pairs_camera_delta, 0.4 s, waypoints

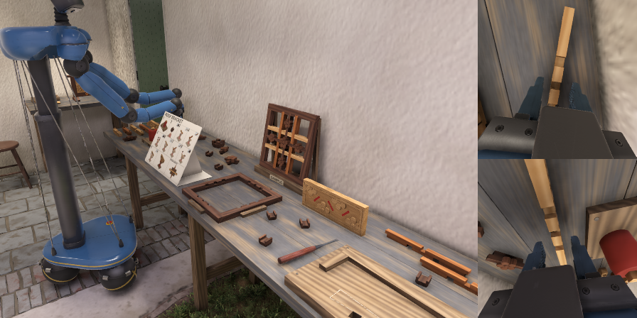R -423 -165 2277, -19 75 63, -85 20 -49, 44. L -454 -295 2618, -8 73 68, 97 -10 22, 44. Base. Camera 714, -1 -93 -36

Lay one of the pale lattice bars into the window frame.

R: position x=+2 y=+29 z=+11 rotation rx=+0.0 ry=+0.2 rz=+0.1 | L: position x=+0 y=+28 z=+11 | base forward=+0 left=+0 turn_left=+0.0
